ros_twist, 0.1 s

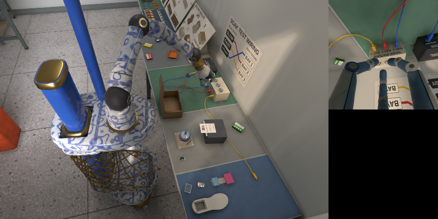R 560 299 940, 49 7 -87, 44 84 32, 25, tips 0 -21 146, 18 10 146, -18 10 146. Base. Camera 208 -568 1808, 6 60 -80, 100 -5 4

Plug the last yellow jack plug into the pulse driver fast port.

twist: {linear: {x: 0.048, y: -0.266, z: 0.033}, angular: {x: 0.10, y: 0.14, z: -0.17}}
gripper: {position: 0.025}
thumb: {thumb_x: 0.000, thumb_y: 0.000, thumb_z: 0.000}
index: {index_x: 0.000, index_y: 0.000, index_z: 0.000}
middle: {middle_x: 0.000, middle_y: 0.000, middle_z: 0.000}
cmd_vel: {linear: {x: 0.000, y: 0.000}, angular: {z: 0.00}}
